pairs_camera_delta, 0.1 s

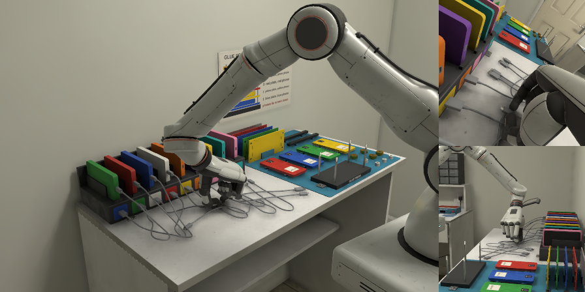R 3 172 1212, -1 90 45, 82 -25 51, 0, tips 24 52 154, 26 79 157, 9 63 91, -14 60 82, -31 58 74. Base. Camera 572, -2 -94 -34

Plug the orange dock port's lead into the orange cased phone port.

position x=+0 y=+2 z=+1 rotation rx=+2.3 ry=-0.6 rz=+1.5 grip=+3 thumb thumb_x=+0 thumb_y=-3 thumb_z=+0 index index_x=-1 index_y=+6 index_z=+0 middle middle_x=+0 middle_y=-1 middle_z=+13 ring ring_x=+0 ring_y=-2 ring_z=+6 little little_x=+1 little_y=-2 little_z=+7 | base forward=+0 left=+0 turn_left=+0.0
